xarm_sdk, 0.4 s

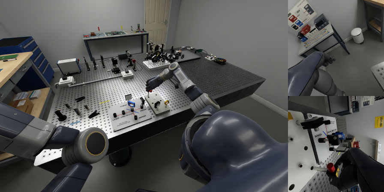R 583 -454 113, 63 7 -78, -11 99 0, 12, tips 16 27 124, 15 65 125, 7 43 68, -10 40 60, -21 40 55. L 424 254 334, 5 -6 -100, -11 -99 5, 96, tips 15 12 123, 21 -106 124, 4 -106 125, -13 -107 122, -28 -104 102. Base. Head -36 42. Camera 102 -53 607, 60 -44 -67, -59 -80 0
right.set_servo_cartesian([582.7, -454.2, 113.2, -179.8, 39.0, -173.7])
right.set_gripper_position(105)
right.move_thumb(15.6, 27.2, 123.7)
right.move_index(15.0, 64.8, 124.8)
right.move_middle(6.8, 43.3, 67.7)
right.move_ring(-9.6, 40.0, 60.5)
right.move_little(-21.2, 39.8, 54.9)
left.set_servo_cartesian([424.3, 253.7, 333.8, 177.0, -3.0, -6.3])
left.set_gripper_position(850)
left.move_thumb(15.0, 12.1, 123.0)
left.move_index(21.1, -105.8, 124.2)
left.move_middle(4.0, -106.3, 125.3)
left.move_ring(-12.5, -106.9, 121.6)
left.move_little(-28.2, -104.4, 102.2)
base.move(0.0, 0.0, 0.0)
head.move(-36.5, 41.9)

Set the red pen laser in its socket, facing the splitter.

right.set_servo_cartesian([581.9, -414.9, 175.4, -179.3, 39.2, -186.4])
right.set_gripper_position(0)
right.move_thumb(16.6, 43.2, 119.2)
right.move_index(17.3, 49.5, 120.1)
right.move_middle(6.9, 43.3, 64.7)
right.move_ring(-9.6, 41.0, 57.5)
right.move_little(-21.2, 40.8, 52.9)
left.set_servo_cartesian([424.0, 253.7, 334.0, 176.9, -3.1, -6.3])
base.move(0.0, -0.2, 0.0)
